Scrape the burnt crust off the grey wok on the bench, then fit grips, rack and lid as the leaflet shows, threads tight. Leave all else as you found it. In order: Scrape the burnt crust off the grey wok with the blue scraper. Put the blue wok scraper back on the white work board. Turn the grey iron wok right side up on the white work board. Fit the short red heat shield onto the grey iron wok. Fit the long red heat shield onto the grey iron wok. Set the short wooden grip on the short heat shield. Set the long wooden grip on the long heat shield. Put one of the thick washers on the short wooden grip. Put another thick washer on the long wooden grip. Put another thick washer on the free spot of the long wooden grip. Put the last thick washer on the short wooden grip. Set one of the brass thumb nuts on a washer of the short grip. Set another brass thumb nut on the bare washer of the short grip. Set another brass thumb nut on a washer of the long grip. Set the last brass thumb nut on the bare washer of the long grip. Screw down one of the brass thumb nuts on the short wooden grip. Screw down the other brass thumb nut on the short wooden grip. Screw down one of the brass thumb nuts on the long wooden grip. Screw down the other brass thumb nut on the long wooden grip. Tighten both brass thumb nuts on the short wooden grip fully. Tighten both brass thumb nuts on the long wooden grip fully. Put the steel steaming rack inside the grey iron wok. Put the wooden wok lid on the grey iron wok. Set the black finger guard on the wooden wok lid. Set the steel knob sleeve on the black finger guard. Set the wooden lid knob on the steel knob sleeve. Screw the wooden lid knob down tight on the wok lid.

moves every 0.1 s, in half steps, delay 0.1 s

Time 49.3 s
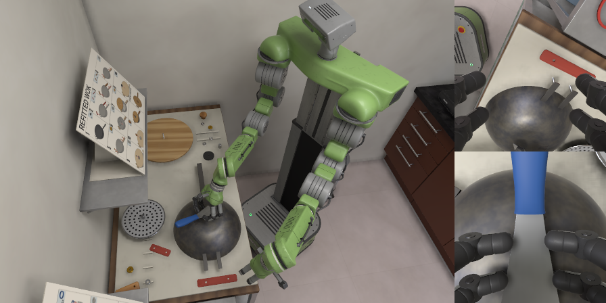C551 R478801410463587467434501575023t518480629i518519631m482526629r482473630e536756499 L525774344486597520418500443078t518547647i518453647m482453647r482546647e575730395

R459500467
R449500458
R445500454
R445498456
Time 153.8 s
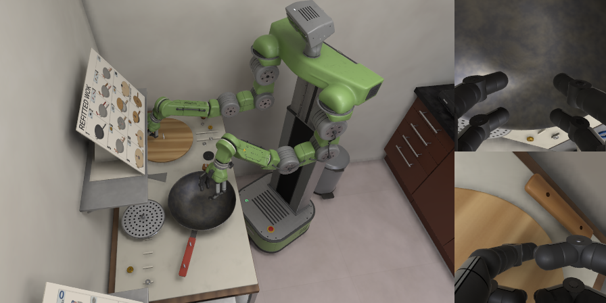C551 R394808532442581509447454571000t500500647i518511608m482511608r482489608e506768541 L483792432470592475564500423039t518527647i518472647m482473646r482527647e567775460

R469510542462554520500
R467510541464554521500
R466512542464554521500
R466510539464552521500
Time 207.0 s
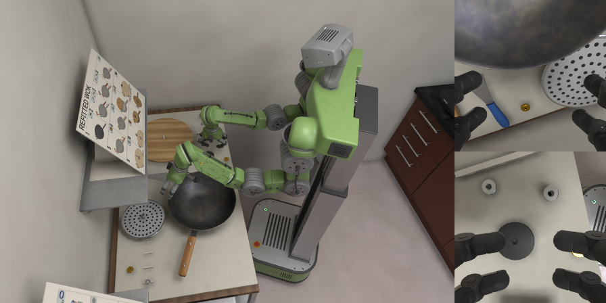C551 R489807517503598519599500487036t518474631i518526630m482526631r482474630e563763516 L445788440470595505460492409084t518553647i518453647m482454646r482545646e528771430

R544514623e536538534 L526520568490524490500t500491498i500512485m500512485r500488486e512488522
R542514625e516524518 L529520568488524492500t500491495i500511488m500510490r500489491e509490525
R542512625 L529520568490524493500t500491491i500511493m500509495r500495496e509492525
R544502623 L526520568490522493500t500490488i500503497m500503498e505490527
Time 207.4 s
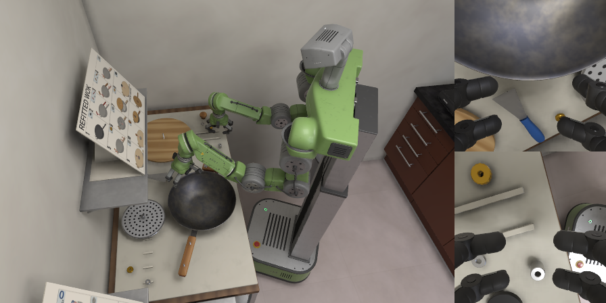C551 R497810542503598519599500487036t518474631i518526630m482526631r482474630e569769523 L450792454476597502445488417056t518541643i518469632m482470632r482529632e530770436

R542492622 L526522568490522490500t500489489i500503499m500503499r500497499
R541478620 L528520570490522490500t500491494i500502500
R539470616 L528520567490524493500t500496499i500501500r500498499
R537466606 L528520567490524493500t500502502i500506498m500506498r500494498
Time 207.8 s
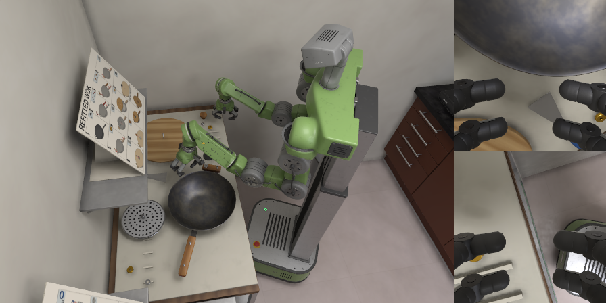C551 R504808564503598519599500487036t518474631i518526630m482526631r482474630e571770528 L455796467482598499433486427040t518529631i518473630m482473631r482527631e530768440

R533468591e487502534 L528520567490524493500t500498499i500501500m500501500r500499500e498486531
R523474566e488504527 L528520567490522490500e497482533
R514484541e492502517 L528522567490522490500e494488536
R506492517e496498507 L528522567491522492500e491494538
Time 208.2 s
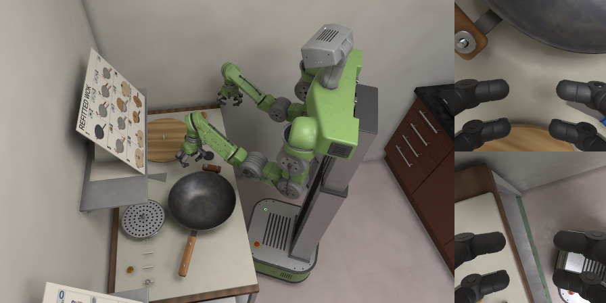C551 R510802584502598519599500487036t518474631i518526630m482526631r482474630e569770534 L460801481486599493421485440035t518527631i518475630m482476630r482524630e530766446

Re499500501 L528522567491524492500e491496538
L526522566493524490500e489494541
L526524566493522490500e489494541
R501498499 L526524566494522489500e487494543
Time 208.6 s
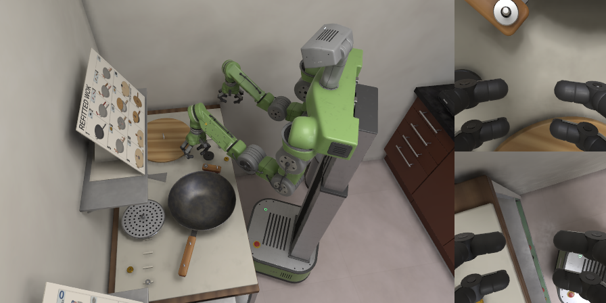C551 R510801586503598520599500487036t518474631i518526630m482526631r482474630e569770535 L465806495491599488412487455035t518526631i518475630m482475630r482525630e528764455

L528524567494522489500
L526524566497524489500
L526524563497522489500
L526524560495522490500
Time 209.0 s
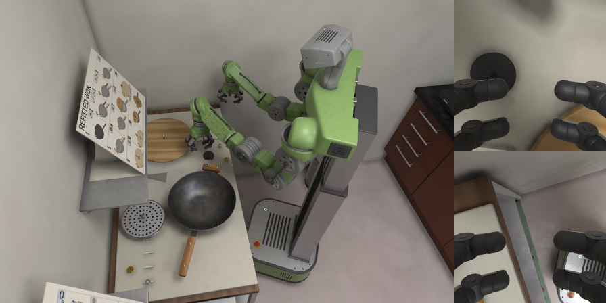C551 R510802586503598520599500487036t518474631i518526630m482526631r482474630e569770535 L470811509497599484405492470035t518526631i518475630m482475630r482525630e525763464

L524524556495520490500
L518520545497516492500
L512516531500510494500
L508510515501506499500
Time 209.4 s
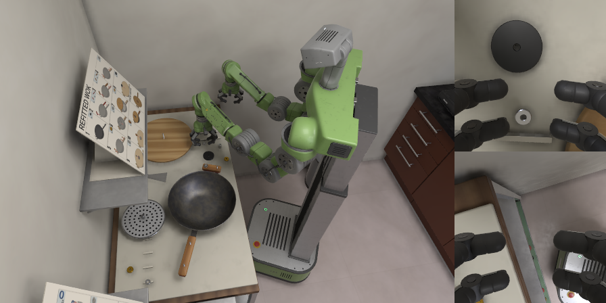C551 R510802586503598520599500487036t518474631i518526630m482526631r482474630e569770535 L475817521502598480401499485035t518526631i518475630m482475630r482525630e522760475

hold
L503500497
L501500496500500500500
hold
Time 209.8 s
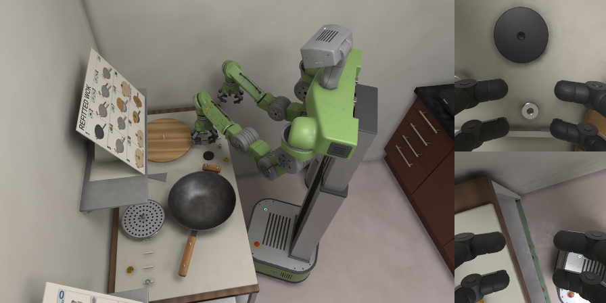C551 R510801586503598520599500487036t518474631i518526630m482526631r482474630e569770535 L476818523502598481401500486035t518526631i518475630m482475630r482525630e523760475

hold
L501498499
hold
R501496496
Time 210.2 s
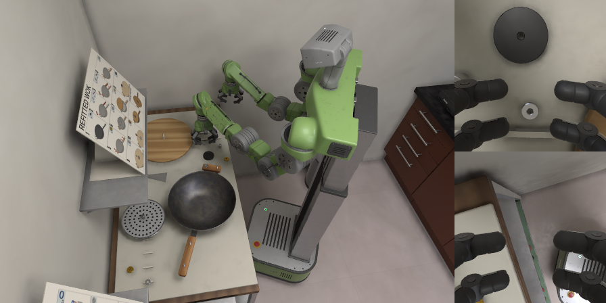C551 R510802586503598520599500487036t518474631i518526630m482526631r482474630e569770535 L475818523503598480401500486035t518526631i518475630m482475630r482525630e523760475

R501496493
hold
hold
hold
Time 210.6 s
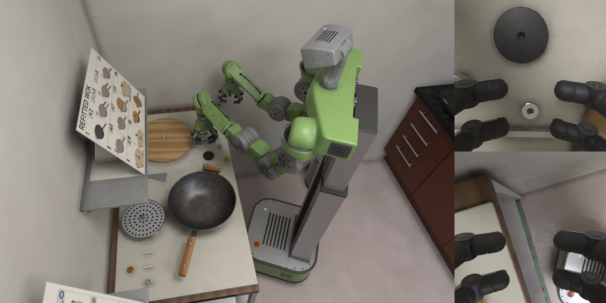C551 R510801586503598520599500487036t518474631i518526630m482526631r482474630e569770535 L476818523503598480401500486035t518526631i518475630m482475630r482525630e523760475

L501506499
L500516500
L500530503
L499540504
L499538504
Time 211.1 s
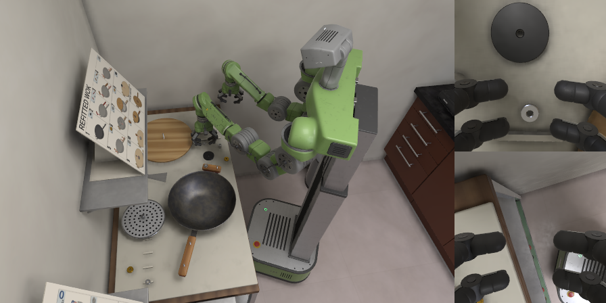C551 R510801586503598520599500487036t518474631i518526630m482526631r482474630e569770535 L475823524503598480401500486035t518526631i518475630m482475630r482525630e522762476

L500530503
L503518500
L503510497
hold
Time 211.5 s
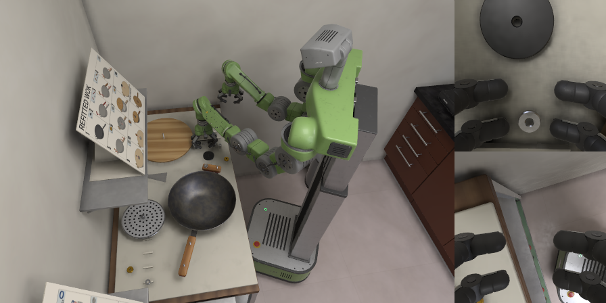C551 R510801586503598520599500487036t518474631i518526630m482526631r482474630e569770535 L475828525503598480401500486035t518526631i518475630m482475630r482525630e522764477

hold
hold
Lt500495500i500505500m500505501r500495501
Lt500489500i500511500m500511501r500489501
Lt500489500i500512500m500512500r500488500
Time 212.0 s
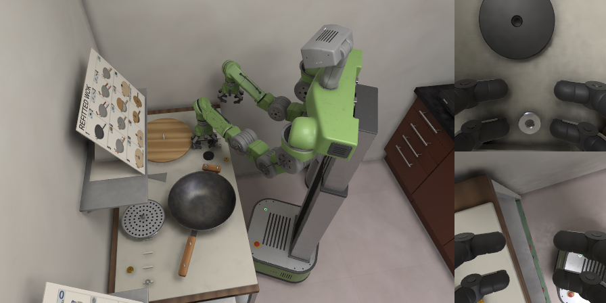C551 R510801586503598520599500487036t518474631i518526630m482526631r482474630e569770535 L475828525502598480401500486033t518525631i518476631m482475630r482525630e522764476

Lt500492500i500505500m500505500r500495500
Lt500501500i500504500m500504500r500496500
Lt500501500m500501500r500499500
Lt500498500m500501500
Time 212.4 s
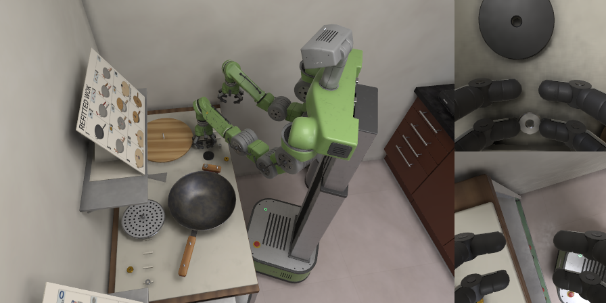C551 R510801586503598520599500487036t518474631i518526630m482526631r482474630e569770535 L475828525502598480401500486013t518514631i518485631m482484630r482516631e522764476

Lt500500499i500502499m500503499r500497499
Lt500499498i500504497m500506497r500494497
hold
hold
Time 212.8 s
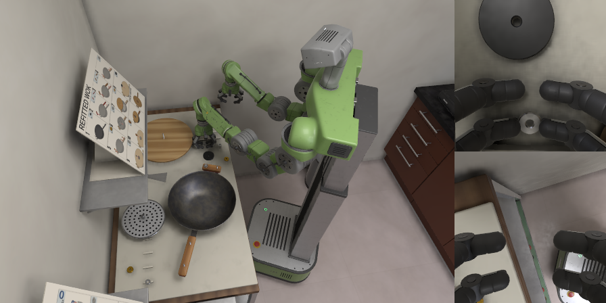C551 R510801586503598520599500487036t518474631i518526630m482526631r482474630e569770535 L475828525502598480401500486010t518514630i518489630m482485630r482516631e522764476

hold
Lt500499500i500502500m500507497r500493497
Lt500499499i500502499r500492496
Lt500498499i500503499m500508496r500491496
Lm500509496
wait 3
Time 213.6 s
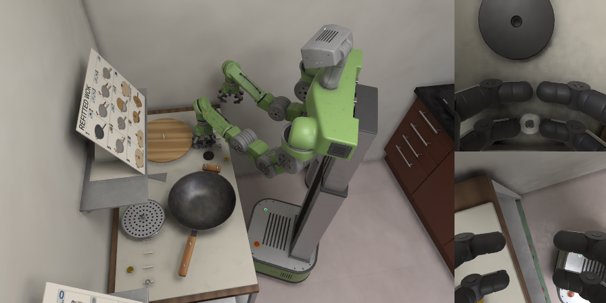C551 R510801586503598520599500487036t518474631i518526630m482526631r482474630e569770535 L475828525502598480401500486002t518512628i518494627m482485630r482516630e522764476

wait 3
L501498499
L503496497
L501490496
L500480489
L495468473503496503500
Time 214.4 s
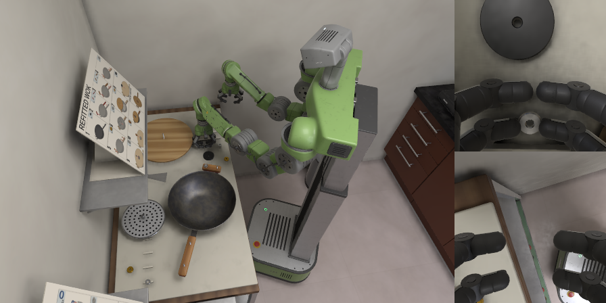C551 R510801586503598520599500487036t518474631i518526630m482526631r482474630e569770535 L475827524502598480401500486002t518512628i518494627m482485630r482516631e522764476

L491460454504494504500m500508496
L482454428506492508500
L476450409507490510500
L473448395509488511500i500499500e516520427
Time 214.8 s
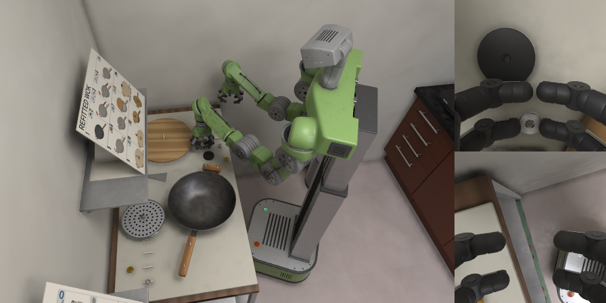C551 R510801586503598519599500487036t518474631i518526630m482526631r482474630e569769535 L472818511498599485402495481002t518512628i518494627m482485630r482516631e525766465

L470448389507486512500
L468450388507486512500
L467450386507486512500
L470452386506486511500i500501500
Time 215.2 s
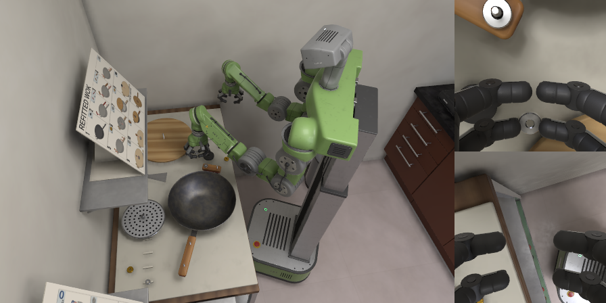C551 R510801586503598519599500487036t518474631i518526630m482526631r482474630e569770535 L465808489490599491405488471003t518512628i518493627m482485630r482516631e530769450

L472458383505486510500e515492446
L476468382503484508500m500509496e515492449
L481476380500484506500
R501500499 L486488377497484503500m500508496
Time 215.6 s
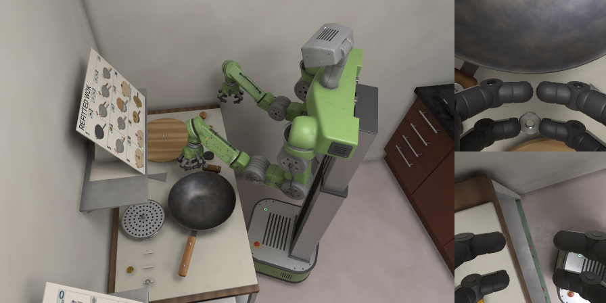C551 R510801586503598520599500487036t518474631i518526630m482526631r482474630e569769535 L460801466485599493409484461002t518512628i518494627m482485630r482516631e534768439

L490496376496482502500
L493500376496482502500i500499500
L493500376494482500500r500492496
L495498374496482499500
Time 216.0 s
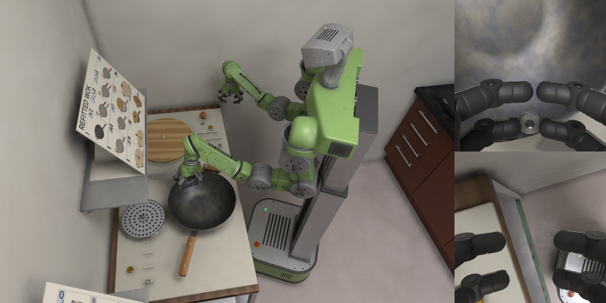C551 R510801586503598520599500487036t518474631i518526630m482526631r482474630e569769535 L458800444485598490414482452002t518512628i518494627m482485630r482516631e536769433

L493500373496482499500
L492500374494482500500r500491496
L493500376494484500500
L493498376494484500500i500501500
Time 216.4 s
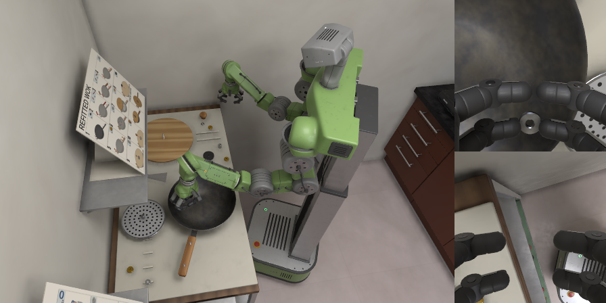C551 R510801585503598520599500487036t518474631i518526630m482526631r482474630e569769535 L457800415488598485422481441003t518512628i518493627m482485630r482515631e535770425

L493498376494482500500
L495498377496482499500
L502500378497482497500
L512500379498482490500i500499500
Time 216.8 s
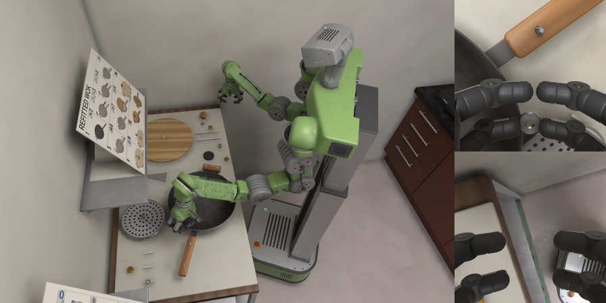C551 R510801585503598520599500487036t518474631i518526630m482526631r482474630e569769535 L456800392490598483428481433002t518512628i518494627m482485630r482515631e532770420

L520498382501482484500t500501500r500492495
L530498389505482477500r500492495
L537498403506484476500
L533500424505486477500t500499500r500491496
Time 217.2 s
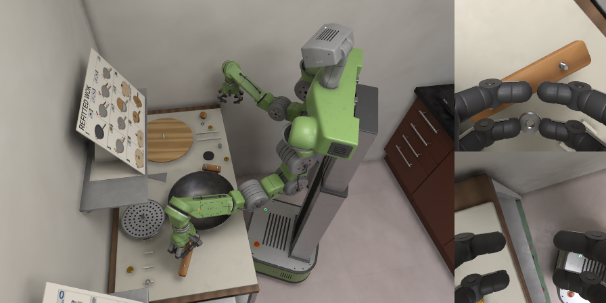C551 R510801585503598520599500487036t518474631i518526630m482526631r482474630e569769535 L462801367507599486436494423004t518513628i518493627m482485630r482516631e524763407

L525502447504490484500i500501500
L516502471m500509496
L508502488500498497500r500491495
L503500500499500499500m500508496
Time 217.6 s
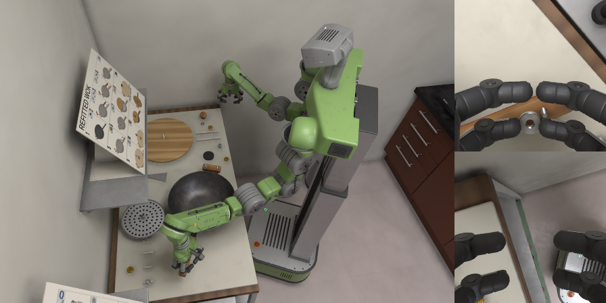C551 R510801585503598520599500487036t518474631i518526630m482526631r482474630e569769535 L466801359515598489440500420002t518512628i518494627m482485631r482515631e522759403

hold
Lt500501500i500499500r500492496
Lm500507496
hold
L500500500
L497504497m500508496
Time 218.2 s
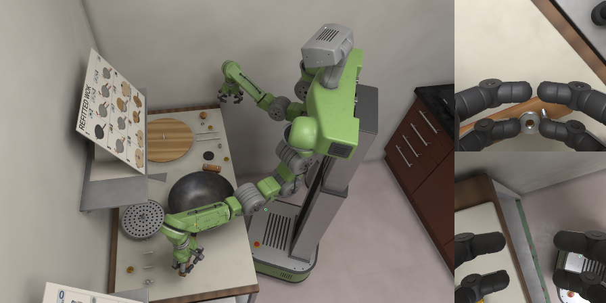C551 R510801585503598520599500487036t518474631i518526630m482526631r482474630e569769535 L466801359516598488440500420003t518512628i518493627m482485631r482515631e521760403

L491510495t500499500i500501500r500491495e490500493
L488514492e489498495
L488514492m500509496e489498495
L493514493e491500495
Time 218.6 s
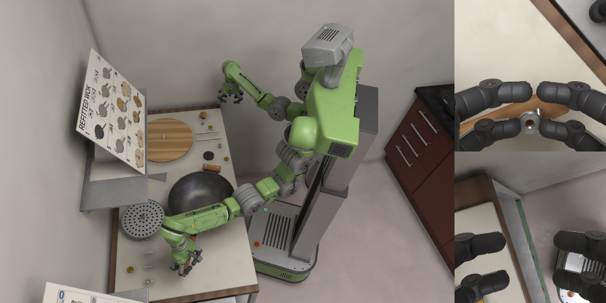C551 R510801585503598520599500487036t518474631i518526630m482526631r482474630e569769535 L464803358516598488440500420002t518512628i518494627m482485631r482515631e520759402

L496508496m500508496e494500497
Lt500501500i500499500r500492496e497498497
hold
Lm500507496
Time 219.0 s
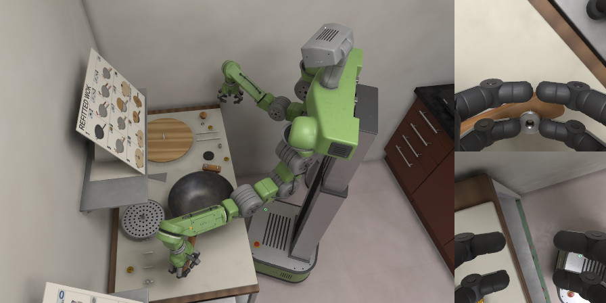C551 R510801585503598520599500487036t518474631i518526630m482526631r482474630e569769535 L463806357516598488440501420002t518512628i518494627m482485631r482515631e519759401

hold
Lm500508496
Lt500499500i500501500r500491495
L503500500
Lm500509496
L503500500
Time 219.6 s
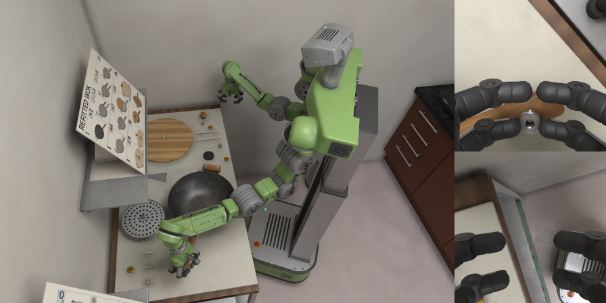C551 R510801585503598520599500487036t518474631i518526630m482526631r482474630e569769535 L463806357516598488440500420002t518512628i518494627m482485631r482515631e519759401

L501502501m500508496
L501504501t500501500i500499500r500492496
L501506501
L503510500m500507496
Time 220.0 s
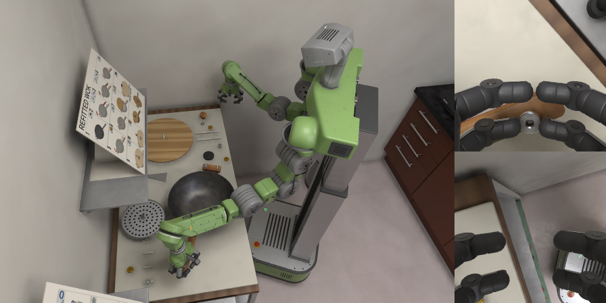C551 R510801585503598520599500487036t518474631i518526630m482526631r482474630e569769535 L462807357516598488440500420002t518512628i518494627m482485631r482515631e519760401

L503514500
L503514500m500508496
L501510501
Lt500499500i500501500r500491496
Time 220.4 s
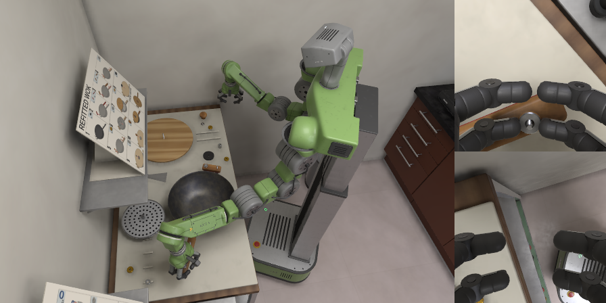C551 R510801585503598520599500487036t518474631i518526630m482526631r482474630e569769535 L462809357516598488440500420003t518512628i518493627m482485631r482515631e519761401

Lm500509495r500491495
hold
hold
Lt500502500i500498500m500507496r500493496
Lt500507502i500491502m500500498r500500498
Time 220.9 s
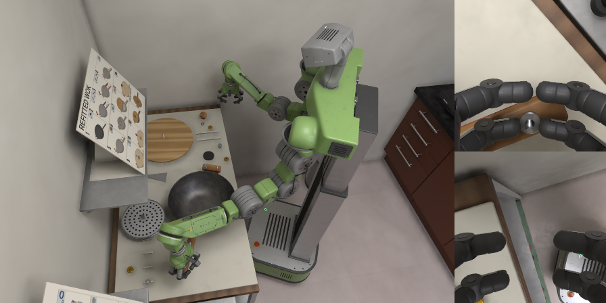C551 R510801585503598520599500487036t518474631i518526630m482526631r482474630e569769535 L462810357516598488440500420002t518512628i518494627m482485631r482515631e519762401

Lt500512503i500483504m500492500r500508500
Lt500512502i500482503m500489500r500511500
Lt500508501m500490501
hold
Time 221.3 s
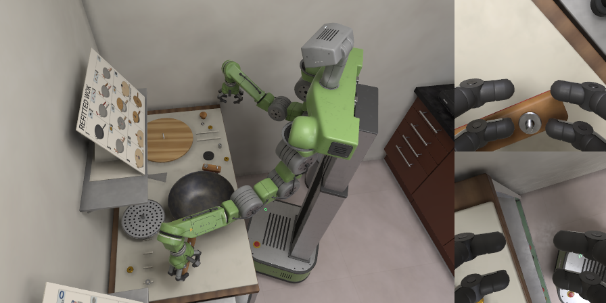C551 R510801585503598520599500487036t518474631i518526630m482526631r482474630e569769535 L462810357516598488440500420031t518524631i518477630m482477630r482523630e519762401

hold
hold
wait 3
L503494500
L503484500
